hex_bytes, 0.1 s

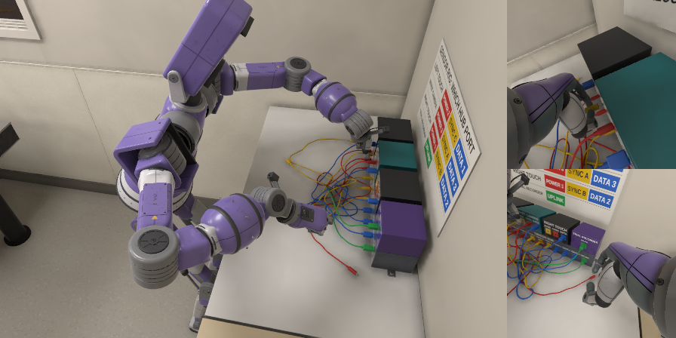R 139 848 658, 9 94 33, 99 -5 -14, 12, tips 17 28 107, 17 66 108, 7 43 74, -10 40 66. L 387 932 1031, 22 96 -18, -19 -14 -97, 0, tips 17 -36 106, 19 -56 108, 7 -45 62, -11 -43 55. Base. Camera 1041, -2 69 72, 100 3 0

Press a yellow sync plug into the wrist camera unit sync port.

800800800800800800DF78008008008008008008008008008008008008277F87FB81C80B78DFFF800800800800800800800800800800800800800800800
